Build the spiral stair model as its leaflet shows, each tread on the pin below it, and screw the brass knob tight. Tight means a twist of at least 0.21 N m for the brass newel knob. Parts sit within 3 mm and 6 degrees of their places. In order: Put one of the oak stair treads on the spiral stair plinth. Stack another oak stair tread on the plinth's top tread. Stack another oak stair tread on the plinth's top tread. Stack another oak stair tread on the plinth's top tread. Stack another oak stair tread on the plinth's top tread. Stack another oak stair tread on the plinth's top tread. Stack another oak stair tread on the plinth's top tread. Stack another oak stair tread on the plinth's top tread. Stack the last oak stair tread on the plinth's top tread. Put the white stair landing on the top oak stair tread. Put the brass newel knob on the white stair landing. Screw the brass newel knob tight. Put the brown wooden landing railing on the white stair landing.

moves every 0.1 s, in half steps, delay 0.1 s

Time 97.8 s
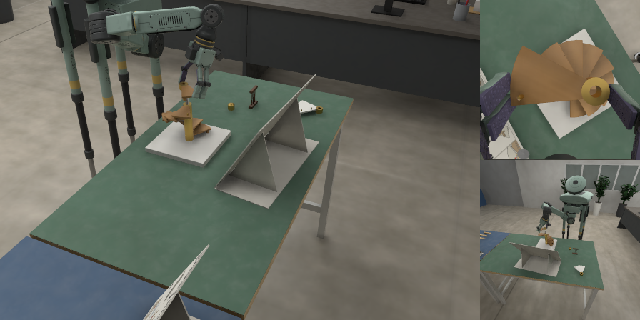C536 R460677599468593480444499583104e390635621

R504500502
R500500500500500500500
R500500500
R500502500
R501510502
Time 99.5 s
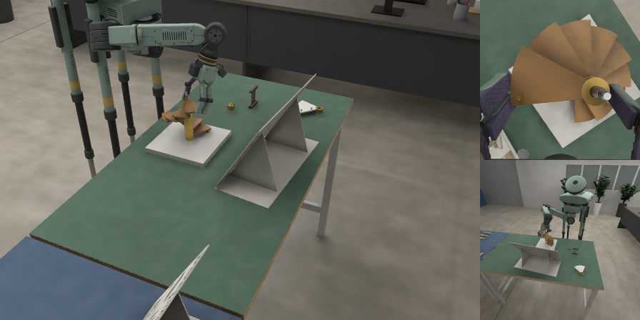C536 R461691599468593480446500584104e390641618

R500500500
hold
hold
hold
R500500500500500500516
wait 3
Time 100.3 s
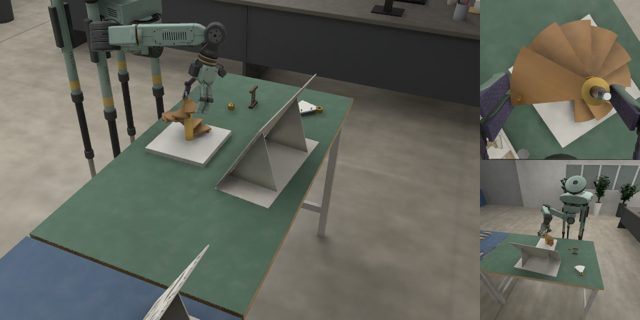C536 R461691599468593480446500584110e390641618

hold
hold
R505498504
R516496511500502500500
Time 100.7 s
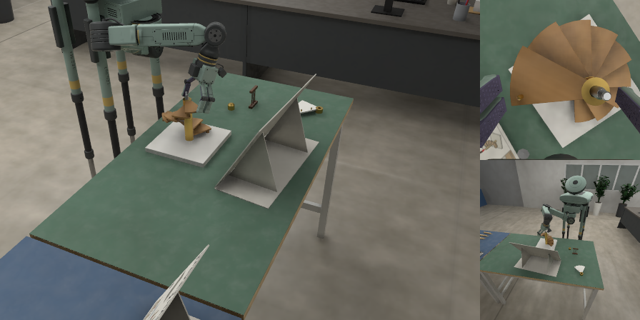C536 R461691599468593480446500584120e390641618

R536494522499506498500
R563494538496516493500
R586498556492530491500
R604510569489548486500
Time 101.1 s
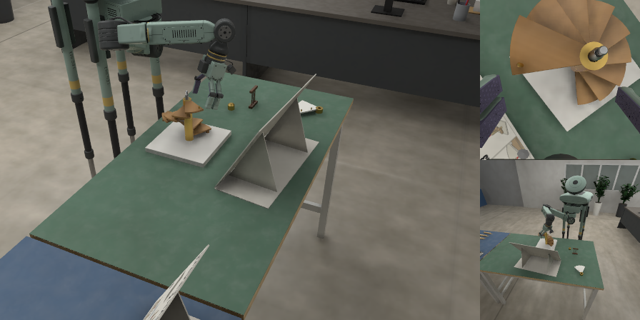C536 R471690605470593480453503588120e397640617

R615524575485562481500
R618536576485572476500
R615542575485576476500
R615548575485580476500
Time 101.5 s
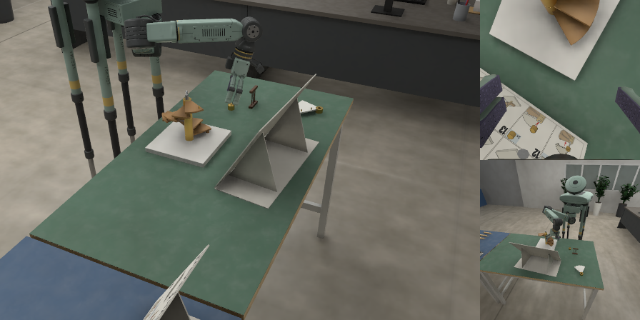C536 R495696621474595484499516599120e419638619

R615550575486582475500
R613550572489582476500
R613550572491582475500
R614550574492582477500
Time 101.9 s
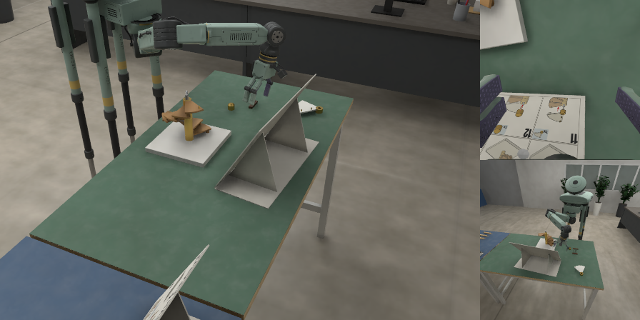C536 R519706637481597489558521579120e440641624

R616546573496578479500
R619544573499576479500
R617542570500572481500
R619540573501570483500
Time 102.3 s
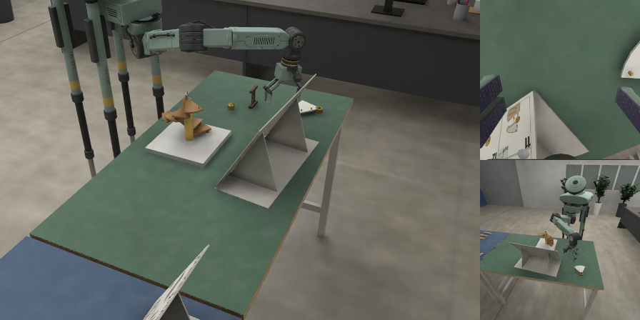C536 R544716653489599494593512533120e460647634

R613536568502562484500
R600532559502552484500
R576528544503538486500
R550524530503524491500
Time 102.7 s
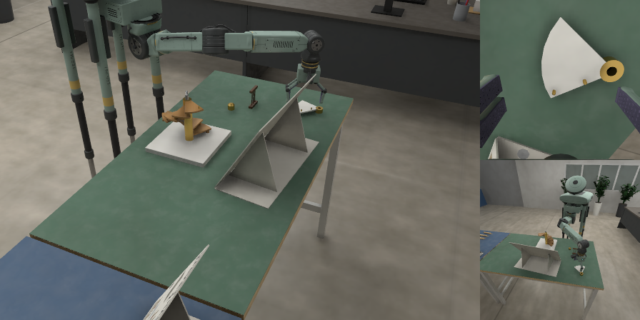C536 R566723667497600499600503491120e478656649

R528518513501514494500
hold
R504502500
hold
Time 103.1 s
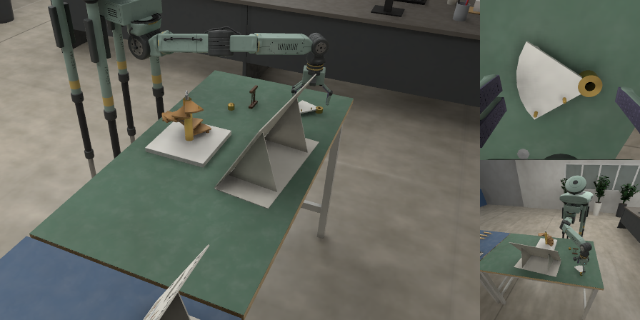C536 R571726670500600500598500482120e482660655

hold
R498514497
R498526497
R500534496
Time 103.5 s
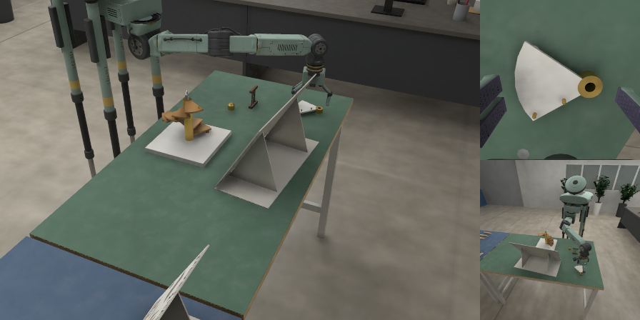C536 R571728669500600500598500483120e482660654

R500530500500500500473
R500520500
hold
hold
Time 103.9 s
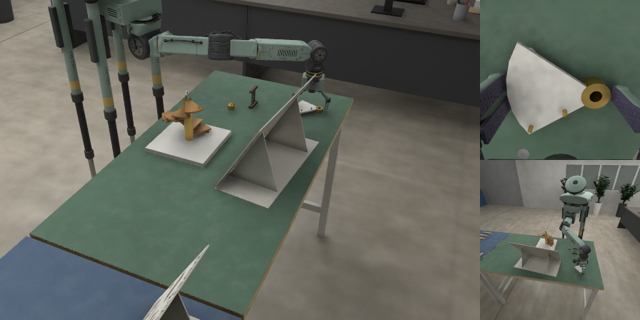C536 R571733669500600500598500482109e482663654

hold
hold
R498498501
R494486499500496500500
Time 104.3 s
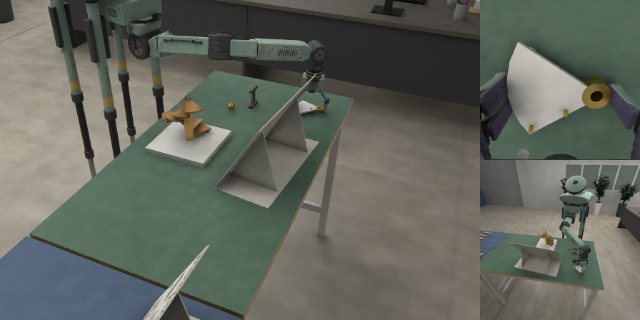C536 R571733669500600500598500482104e482663654

R487472494500490500500
R469458485500478500500
R447452473500462500500
R421444458503444501500
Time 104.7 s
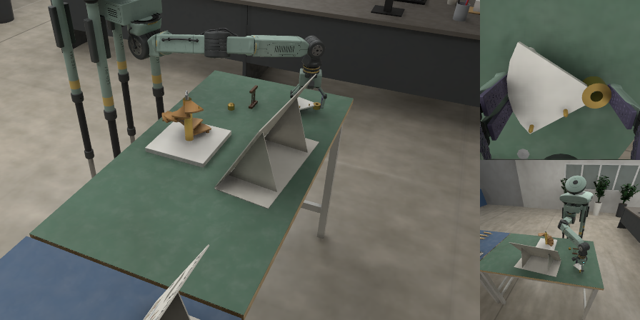C536 R567727667501600499600499494104e479659650

R401442447501430502500
R391444442501422502500
R387446440501416502500
R386448438501416502500e392488429
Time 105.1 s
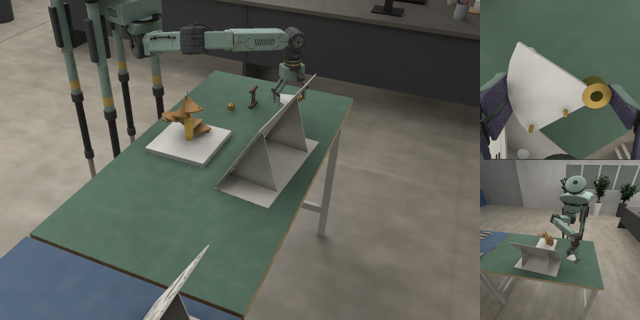C536 R546715656501600500589499545104e461649634

R385448436499416503500e392512432
R388448434499416503500e392512443
R390448433501414502500
R389446431501412502500
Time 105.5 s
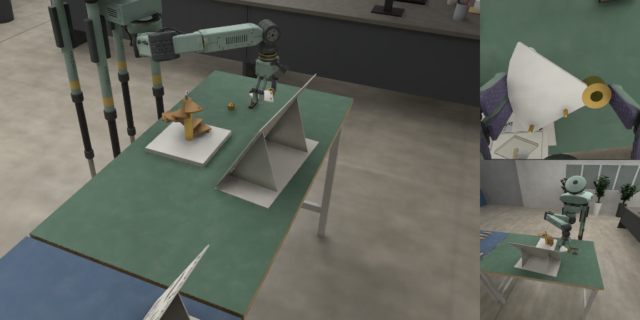C536 R522704643501600500546500589104e437649619

R389446431499414503500
R390444428499414503500e391492487
R395446430501414502500
R393444426501412502500
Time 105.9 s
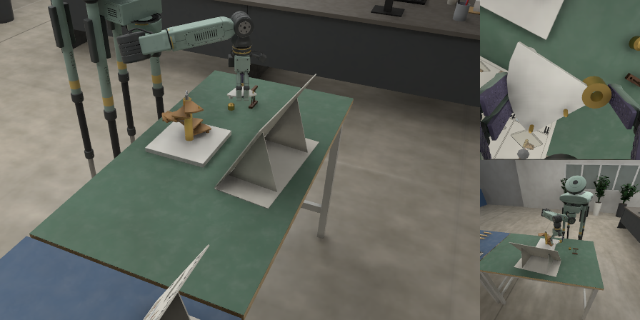C536 R499693628501600500485500599104e413648614

R395444425499414503500e408506502
R396446424499414503500e408480516
R403450431499420503500e419476522
R418462439499432503500e431476523
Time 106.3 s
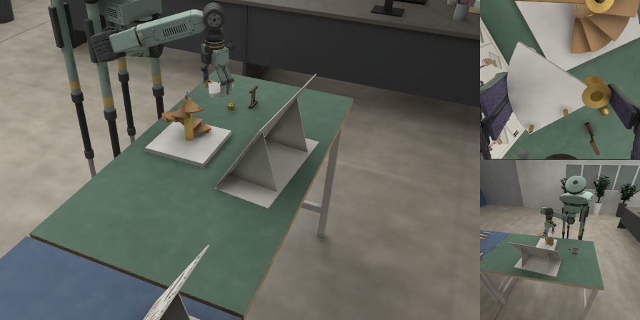C536 R477681612500600500429500570104e393648615

R438478452501446502500e450486518
R457492466501462502500
R474502481500478500500
R489504490498490501500
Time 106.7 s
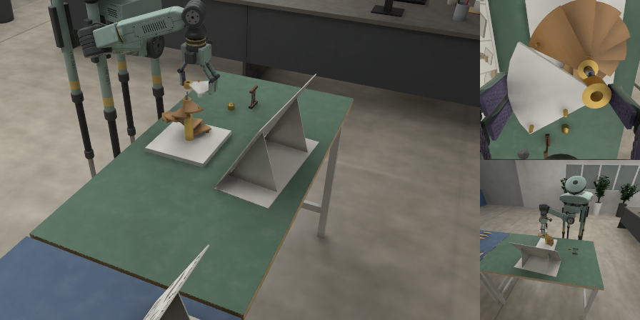C536 R465677604500600501409500542104e381646618

hold
hold
hold
R501510502
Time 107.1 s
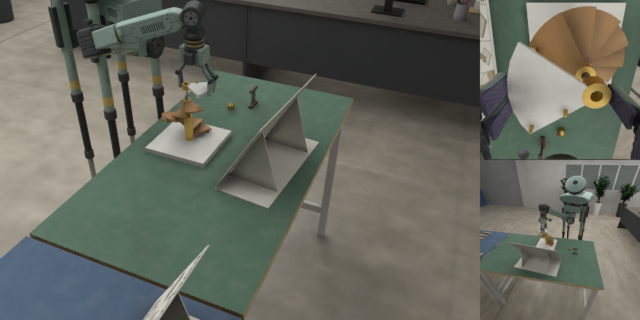C536 R464678603499600500408500539104e380646618

R499518503502500499500
R499526503
R500528500
R500528500
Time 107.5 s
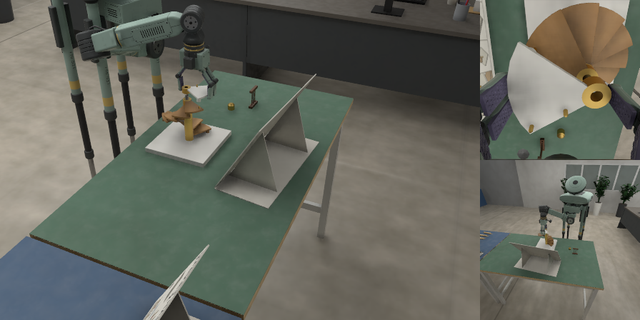C536 R464682603500600501408500539104e379648618

R500526500
R500522500e494502502
R500518500e492492505
Re493492504
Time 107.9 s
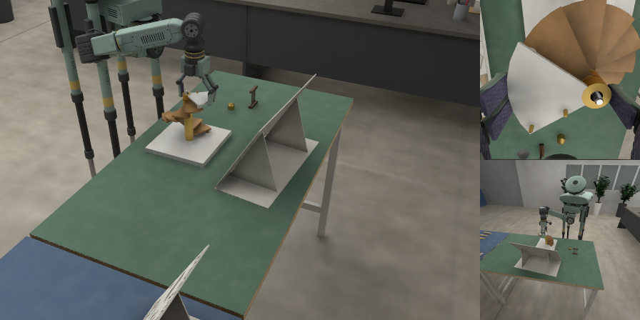C536 R464687603500600501408500539104e378651617

R500502500
hold
hold
R500502500500500500516
hold
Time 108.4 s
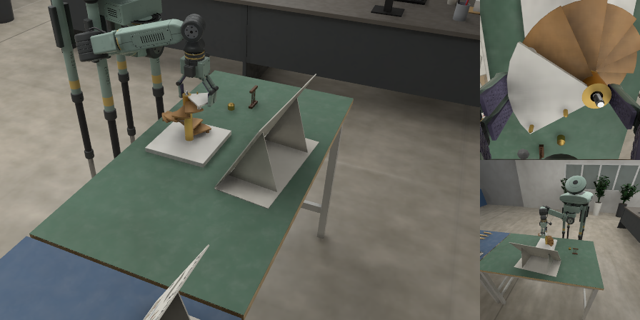C536 R464688603500600501408500539104e378649618

hold
hold
hold
hold
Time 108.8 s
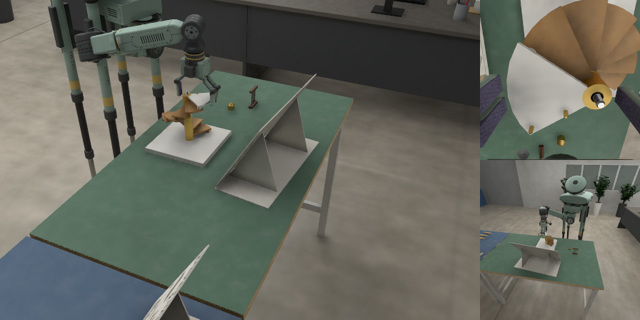C536 R464688603500600501408500539120e378650618

R502494503
R507484510500496500500
R517484530500484500500
R533496555499472498500
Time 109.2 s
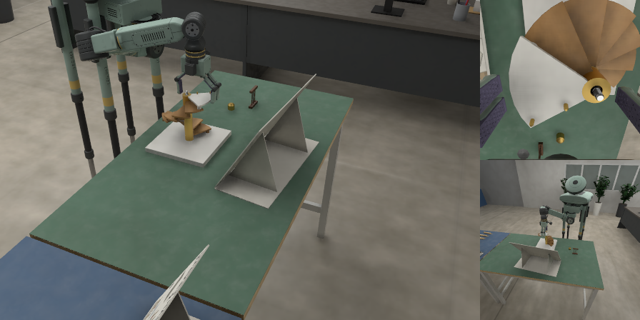C536 R465686605500600501407500537120e378649618

R549514583500458500460
R559530602500446500460
R559544614500438500460
R556552616500434500460
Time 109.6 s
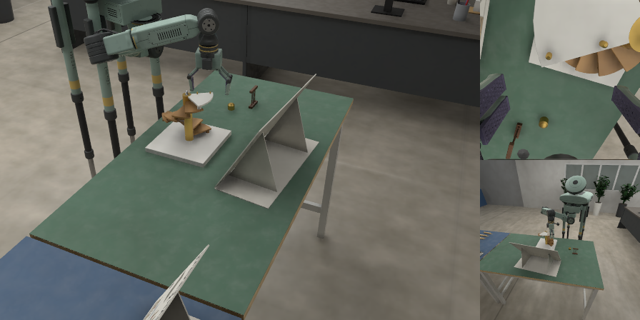C536 R475690623500600500400500504111e386650615

R550554615500430500460
R545558618502426499460
R540562617502424499463
R533564614502422499500
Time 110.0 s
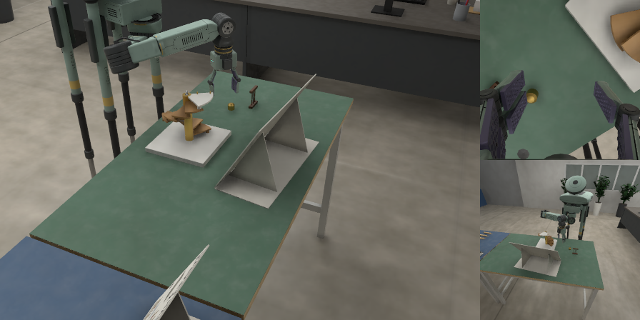C536 R485701645500600500409499459080e403656611

R526564602502430499500
R518562579502444499500
R511554555500460500500
R504542528500478500500
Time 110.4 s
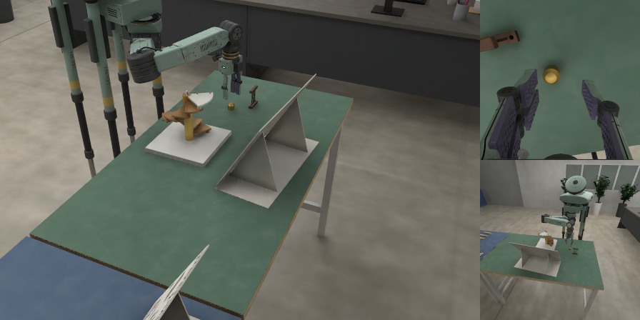C536 R491716668500600500443499418052e420663611

R501528513502490499500
hold
hold
R501500497
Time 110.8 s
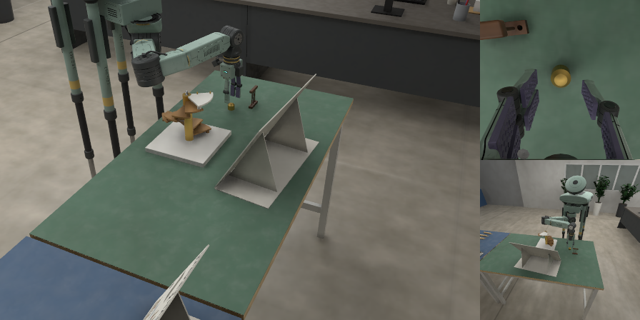C536 R491721671500600500449500414052e424666611

hold
R499510498
R499524498
R499534498
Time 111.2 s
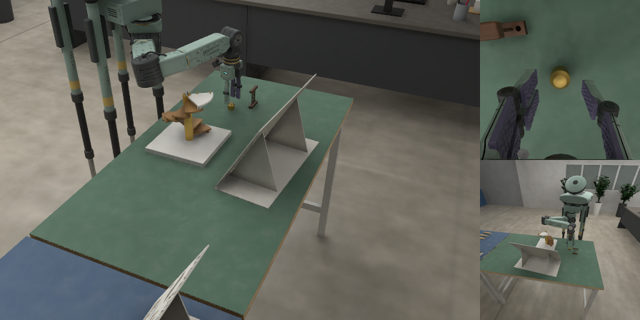C536 R491721670500600500449500414052e423667611

R500536500
R499528503500500500464
R500514500
hold
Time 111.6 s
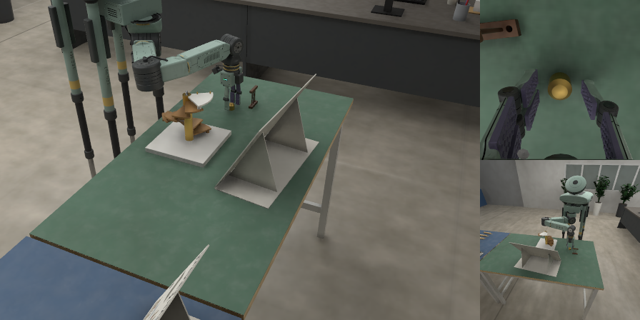C536 R491729671500600500449500414048e424670611

hold
hold
hold
hold
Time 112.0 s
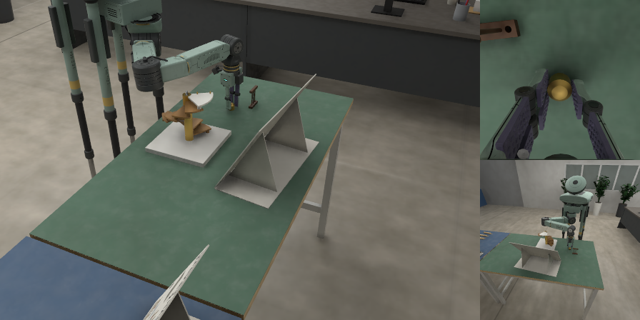C536 R491729670500600500449500414027e423670611

hold
R499492498
R496480498
R489458486
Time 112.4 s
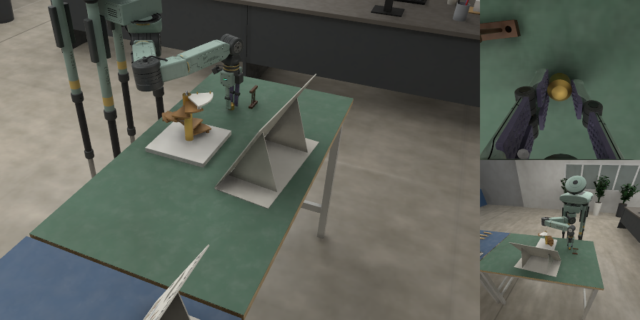C536 R491728670500600500449500414027e423670611

R477434472
R465416456
R453406442
R447402432e404442507
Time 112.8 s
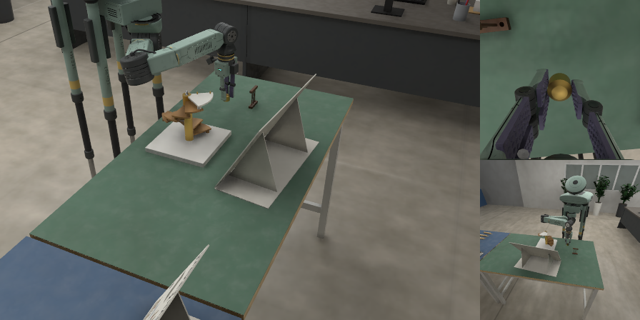C536 R485713663500600500449500414027e415665610

R442404425e398434516
R441408424e396430527
R443414420e405444530
R444416413e419468526
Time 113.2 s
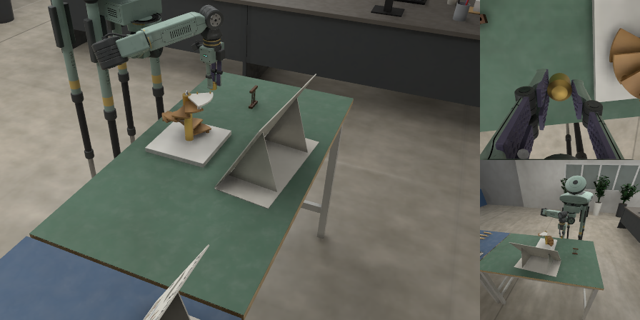C536 R473693648500600500449500414027e394653613

R444420410e429474527
R447428403e435466532
R451436394e451476527
R458452391e471494514
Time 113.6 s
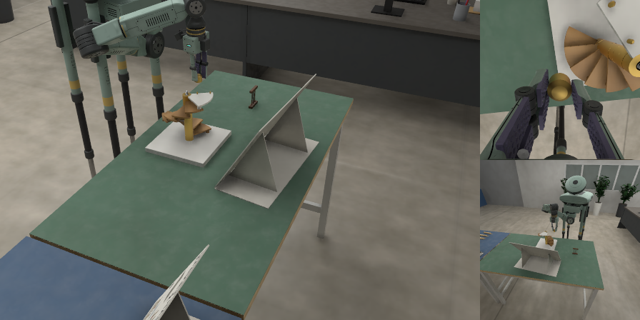C536 R462677628500600501449501414027e378646619

R468474395e485508503
R479494416e493512497
R490510444e498512497
R498514471
